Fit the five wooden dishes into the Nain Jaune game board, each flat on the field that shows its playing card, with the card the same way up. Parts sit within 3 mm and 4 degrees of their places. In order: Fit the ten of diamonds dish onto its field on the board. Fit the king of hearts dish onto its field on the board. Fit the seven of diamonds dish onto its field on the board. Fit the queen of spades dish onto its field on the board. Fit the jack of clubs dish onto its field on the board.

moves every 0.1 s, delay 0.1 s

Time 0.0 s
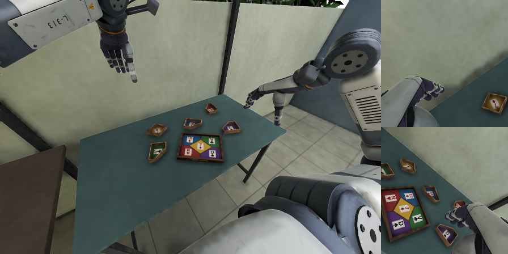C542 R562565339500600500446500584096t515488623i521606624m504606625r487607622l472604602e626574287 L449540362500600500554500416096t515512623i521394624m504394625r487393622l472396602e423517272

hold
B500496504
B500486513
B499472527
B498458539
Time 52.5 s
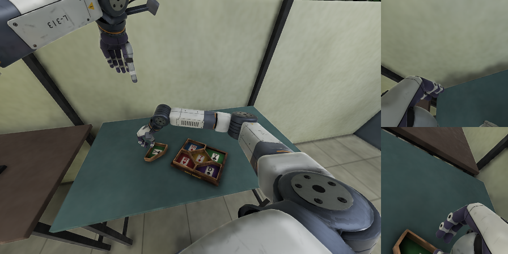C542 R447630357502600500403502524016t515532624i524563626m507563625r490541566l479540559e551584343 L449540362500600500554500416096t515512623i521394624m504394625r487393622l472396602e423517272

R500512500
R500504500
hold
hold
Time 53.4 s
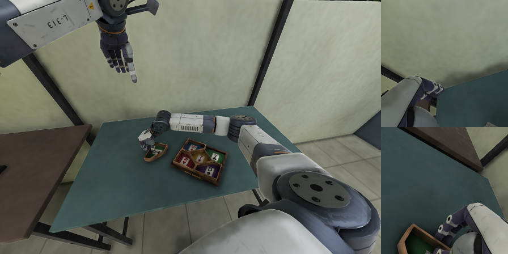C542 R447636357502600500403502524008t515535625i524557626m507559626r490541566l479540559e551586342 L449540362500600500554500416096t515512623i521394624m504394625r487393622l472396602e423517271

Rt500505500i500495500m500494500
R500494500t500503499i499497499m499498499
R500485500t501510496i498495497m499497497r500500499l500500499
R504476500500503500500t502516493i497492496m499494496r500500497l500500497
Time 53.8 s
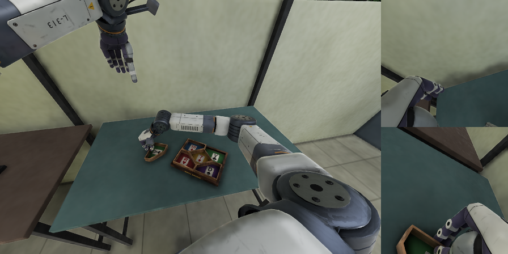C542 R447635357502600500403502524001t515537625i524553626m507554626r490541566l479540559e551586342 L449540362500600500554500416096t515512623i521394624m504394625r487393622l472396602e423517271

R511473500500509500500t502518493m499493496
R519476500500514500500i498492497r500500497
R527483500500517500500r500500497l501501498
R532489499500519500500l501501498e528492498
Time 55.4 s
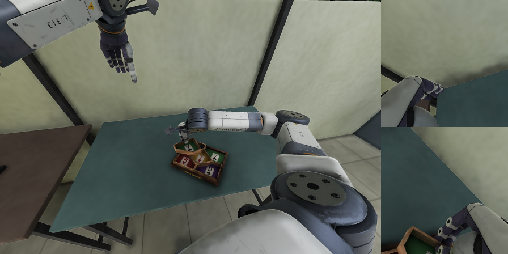C542 R496619356501600498464502593000t514540624i524553625m505554625r490542556l478542551e589576334 L449540362500600500554500416096t515512623i521394624m504394625r487393622l472396602e423517271

R538500500500520499500
R537500499500520499500
R537500499500519500500
R536500499500519500500
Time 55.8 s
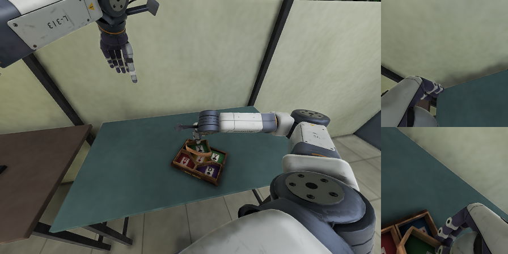C542 R512619356501600498492502600000t514540624i524553625m505554625r490542556l478542551e597572329 L449540362500600500554500416096t515512623i521394624m504394625r487393622l472396602e423517271

R536501499499519500500
R534502500499519499500
R534503500499520499500
R529503499500518499500
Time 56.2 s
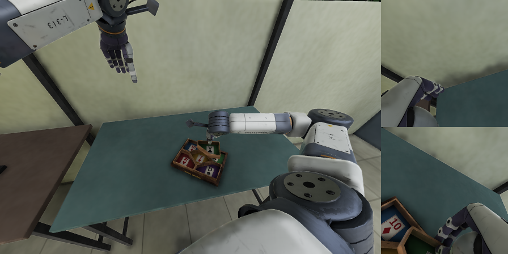C542 R527620356500600497519503598000t514540624i524553625m505554625r490542556l478542551e605567323 L449540362500600500554500416096t515512623i521394624m504394625r487393622l472396602e423517272

R523504499500516500500
R515506500500512500500
R507507500
R502506500
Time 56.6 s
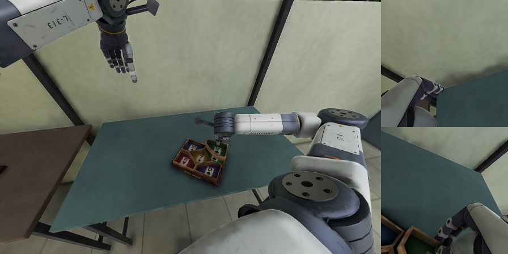C542 R537621356499600498541503591000t514540624i524553625m505554625r490542556l478542551e609565320 L449540362500600500554500416096t515512623i521394624m504394625r487393622l472396602e423517272

hold
hold
hold
R499505501499504501500
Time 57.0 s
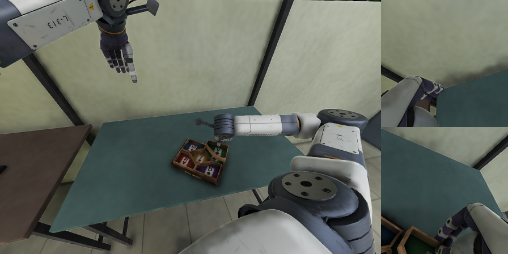C542 R537623356500600497542502591000t514540624i524553625m505554625r490542556l478542551e609565320 L449540362500600500554500416096t515512623i521394624m504394625r487393622l472396602e423517271

R499511501499506502500t501516494i498491496m500493497r499501499
R500512501499505502500
R499510500500502501500
R498508500
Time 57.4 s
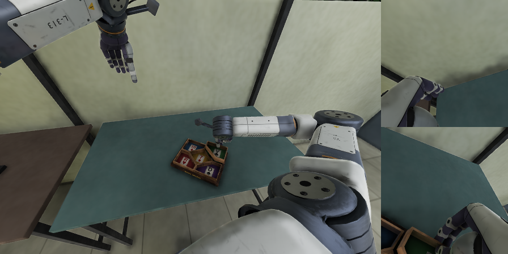C542 R537626356497600496548504588000t514539624i524552625m506554625r490543556l478542551e608566320 L449540362500600500554500416096t515512623i521394624m504394625r487393622l472396602e423517271

R496508499
R497507499
R499506500
R500506500
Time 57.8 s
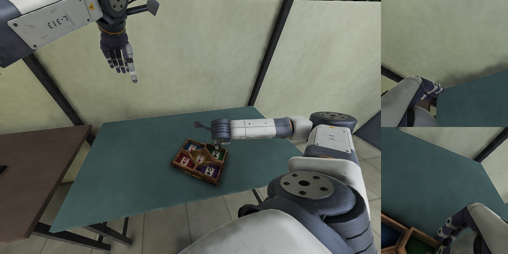C542 R536630356497600497548504588000t514539624i524552625m506554625r490543556l478542551e607568321 L449540362500600500554500416096t515512623i521394624m504394625r487393622l472396602e423517271

R500506500
R500506500
R500506500
R500506500
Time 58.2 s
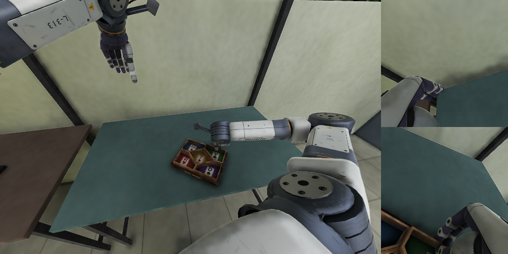C542 R536632356497600497548504588000t514539624i524552625m506554625r490543556l478542551e606569321 L449540362500600500554500416096t515512623i521394624m504394625r487393622l472396602e423517272

R500505500
hold
hold
Rt502512496i498493498m500495498
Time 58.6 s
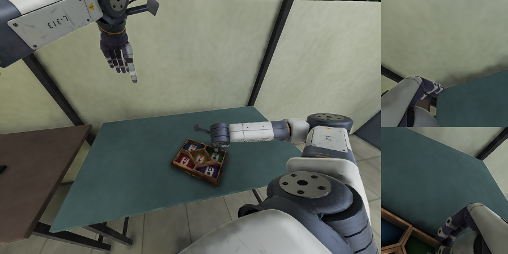C542 R536634356497600497548504588000t514539624i524552625m506554625r490543556l478542551e606570321 L449540362500600500554500416096t515512623i521394624m504394625r487393622l472396602e423517272

Rt501504499i499498499m500498499
Rt500499500i500501500m500501500
Rt500497500i500503500m500503500
Rt500495500i500505500m500505500
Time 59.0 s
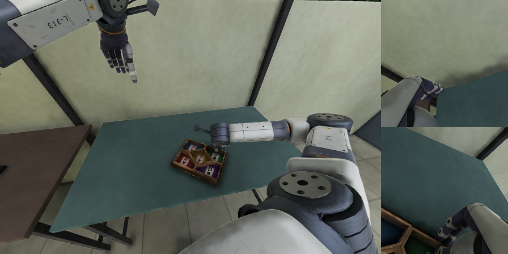C542 R536634356497600497548504588001t514538624i523553625m506554625r490543556l478542551e606570321 L449540362500600500554500416096t515512623i521394624m504394625r487393622l472396602e423517272

Rt500485500i501516500m500516500r500498504l500499502
Rt501487500i500518500m500513500r500499504l501498505
Rt501491500i500519499m500510500r500498507l500499504
Rt501498500i500506500
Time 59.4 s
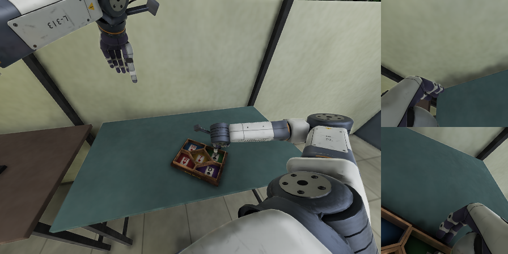C542 R536634356497600497548504588025t514526624i524566625m506567625r490541559l478540553e606570321 L449540362500600500554500416096t515512623i521394624m504394625r487393622l472396602e423517272

Ri500499500r500500503l500500502
R500498500i500495501r500500502
R500487500m500499500r500500502
R500474500r500500502l500500502
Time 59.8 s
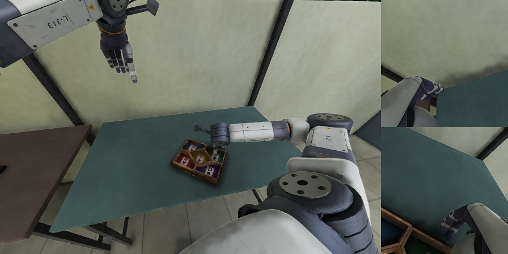C542 R536634356497600497548504588031t515524624i524571625m506570625r490541564l478540557e606570321 L449540362500600500554500416096t515512623i521394624m504394625r487393622l472396602e423517271

R500460500r500500502
R500452500
R500451500l501500501
R500456500
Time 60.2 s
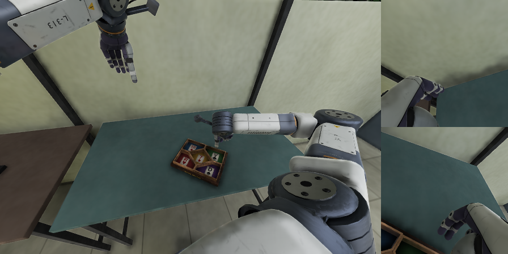C542 R536619356497600497548504588030t515524624i524569626m506569625r490541566l478540559e607566321 L449540362500600500554500416096t515512623i521394624m504394625r487393622l472396602e423517272

R500468500l501499501
R500478500
R499488500
R499495500
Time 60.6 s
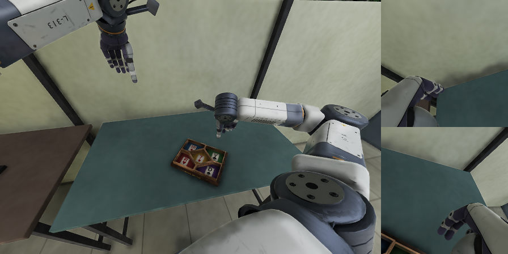C542 R536604356497600497548504588030t515524624i524569626m506569625r490540566l479539560e607563321 L449540362500600500554500416096t515512623i521394624m504394625r487393622l472396602e423517272

hold
hold
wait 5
R500499500
hold
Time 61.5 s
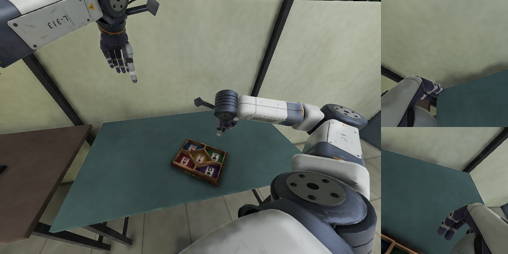C542 R536603356497600497548504588030t515524624i524569626m506569625r490540566l479539560e607563322 L449540362500600500554500416096t515512623i521394624m504394625r487393622l472396602e423517271

hold
hold
hold
hold
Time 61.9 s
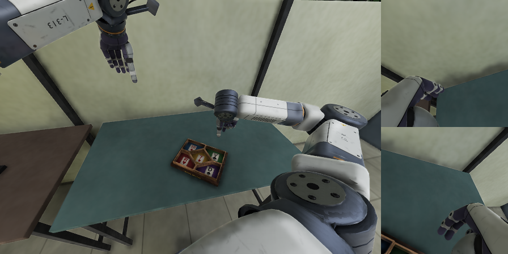C542 R536603356497600497548504588030t515524624i524569626m506569625r490540566l479539560e607563322 L449540362500600500554500416096t515512623i521394624m504394625r487393622l472396602e423517271

hold
hold
hold
hold
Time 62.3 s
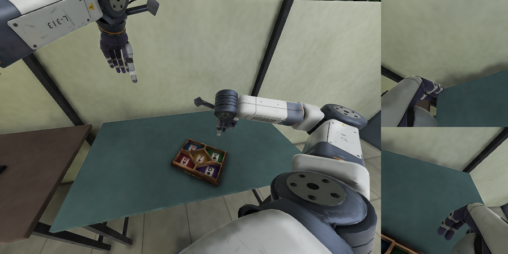C542 R536603356497600497548504588030t515524624i524569626m506569625r490540566l479539560e607563322 L449540362500600500554500416096t515512623i521394624m504394625r487393622l472396602e423517271

done
